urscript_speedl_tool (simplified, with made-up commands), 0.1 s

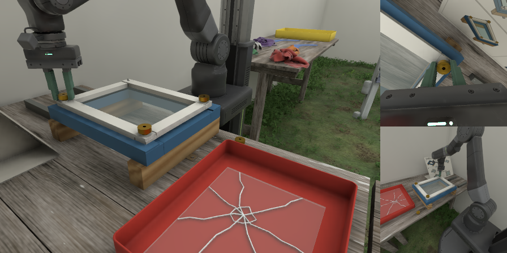R -326 217 588, -1 100 -1, -99 -1 -10, 26. Base. Camera 336, 0 46 89, 100 -1 0

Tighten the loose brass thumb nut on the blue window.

speedl(in_tool([0.000, 0.000, 0.000, 0.04, 0.03, 2.21]), a=5)
rq_move(255)
set_base([0.000, 0.000, 0.00])
